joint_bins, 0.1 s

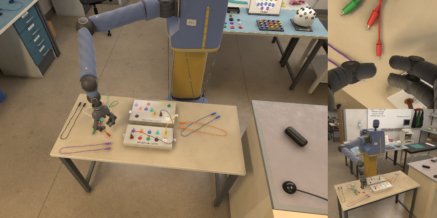R joints 88 66 -102 84 -70 4 -25, 774 -615 89, 9 10 -99, -69 72 1, 17, tips 0 -20 159, 15 19 160, -15 19 160. Torso joints 721. Base. Camera 1591 -226 1249, -64 -1 -77, -2 100 0

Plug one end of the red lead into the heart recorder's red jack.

122 126 129 125 133 127 126 29 128 128 128 128 128 128 128 128 128 131 128 128 128
